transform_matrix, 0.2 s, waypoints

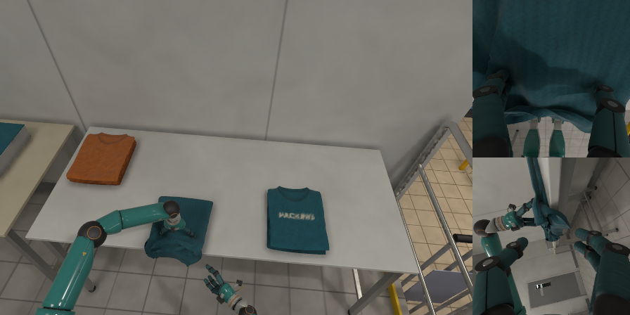R 440 -182 18, 64 76 -11, -18 1 -98, 74, tips 0 -46 146, 12 45 146, -12 45 147. L 603 -12 28, 6 0 -100, 1 -100 0, 126, tips 0 75 145, 12 -74 147, -12 -73 146. Base. Camera -55 -301 1332, 67 4 -74, 10 -99 4
right matrix: 0.745 -0.183 0.641 0.440 -0.651 0.006 0.759 -0.182 -0.143 -0.983 -0.115 0.018; gripper: 0.074; thumb: 0.000 -0.046 0.146; index: 0.012 0.045 0.146; middle: -0.012 0.045 0.147
left matrix: 0.998 0.006 0.057 0.603 0.006 -1.000 0.001 -0.012 0.057 -0.001 -0.998 0.028; gripper: 0.126; thumb: 0.000 0.075 0.145; index: 0.012 -0.074 0.147; middle: -0.012 -0.073 0.146
base: 0.000 0.000 0.000

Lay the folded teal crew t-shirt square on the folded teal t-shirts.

right gripper: 0.075; index: 0.012 0.045 0.147
left matrix: 0.998 0.006 0.056 0.598 0.006 -1.000 -0.003 -0.012 0.056 0.003 -0.998 0.027; thumb: 0.000 0.075 0.146; index: 0.012 -0.072 0.147; middle: -0.012 -0.072 0.147
